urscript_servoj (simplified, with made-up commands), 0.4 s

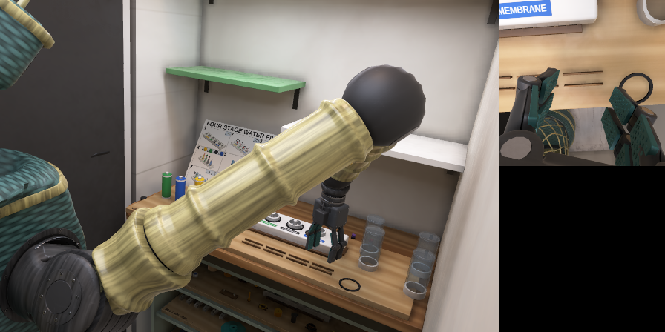R joints 150 42 9 105 -52 -55 45, 693 -455 909, 1 1 -100, -42 -91 -1, 67. Torso joints 523. Base. Camera -314 -626 1479, 87 36 -33, 41 -91 9
servoj([2.6242, 0.7409, 0.1495, 1.8373, -0.9065, -0.9656, 0.7805])
rq_move(102)
set_torso([0.523])
set_base([0.000, 0.000, 0.0000])

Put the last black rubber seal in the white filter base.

servoj([2.6992, 0.7849, 0.0019, 1.8067, -0.8880, -0.9662, 0.9420])
